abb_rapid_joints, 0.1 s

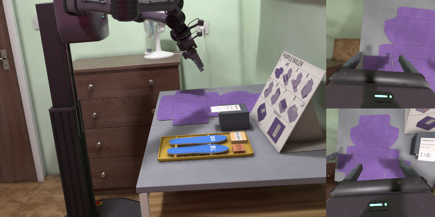R joints 82 45 -88 106 -65 -19 136, 542 -108 242, 38 22 -90, 19 -97 -16, 110. L joints 55 53 -72 101 -54 -40 117, 562 225 146, 50 0 -87, 0 -100 0, 110. Torso joints 899. Base. Camera 519 -1882 567, -8 95 -29, 99 5 -9
T_ROB_R: MoveAbsJ [82.2,45.1,-87.8,106.2,-64.8,-18.8,136.4], vmax, fine, tool0;
T_ROB_R: g_MoveTo 110.0;
T_ROB_L: MoveAbsJ [54.9,53.3,-72.1,100.5,-54.0,-39.5,117.4], vmax, fine, tool0;
T_ROB_L: g_MoveTo 110.0;
Set_torso [899.1];
Set_base [0.0,0.0,0.0];

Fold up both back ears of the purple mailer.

T_ROB_R: MoveAbsJ [72.8,45.9,-82.2,104.0,-62.2,-27.2,131.1], vmax, fine, tool0;
T_ROB_L: MoveAbsJ [54.8,53.3,-72.2,100.4,-53.8,-39.5,117.2], vmax, fine, tool0;
Set_torso [900.2];
Set_base [0.1,0.0,0.0];
